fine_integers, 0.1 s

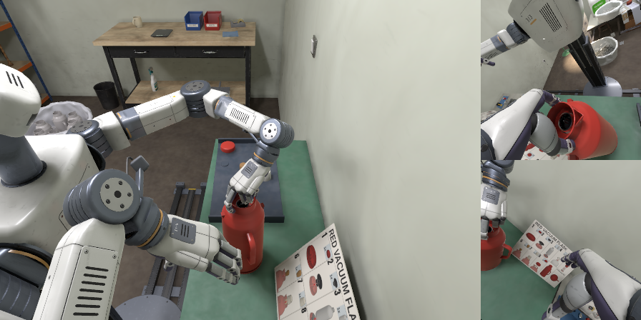R 405 -171 1252, 0 0 -100, 100 0 0, 96, tips 15 -12 123, 21 106 124, 4 106 125, -13 107 122, -28 104 102. L 496 101 1104, 1 -2 -100, 82 57 0, 71, tips 14 -6 125, 23 -93 128, 6 -90 125, -10 -43 56, -22 -42 51. Base. Camera 469 -429 1716, 3 76 -65, 100 -5 -2
40525,-17148,125246,22213,22207,-8,9600,1495,-1204,12306,2111,10565,12424,395,10633,12532,-1254,10668,12163,-2815,10436,10223,49612,10105,110409,14565,27634,-127,7098,1445,-565,12465,2270,-9278,12760,625,-9048,12536,-993,-4267,5558,-2200,-4154,5060,0,0,0

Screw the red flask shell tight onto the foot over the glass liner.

40567,-17139,125236,22220,22217,-8,9600,1492,-1200,12307,2113,10562,12425,393,10631,12533,-1256,10666,12164,-2816,10434,10224,49539,9973,109959,20686,23532,-109,5568,1590,-3907,12053,2133,-8556,12858,599,-6810,12133,-1010,-4249,5577,-2169,-4153,5053,1,-5,-1
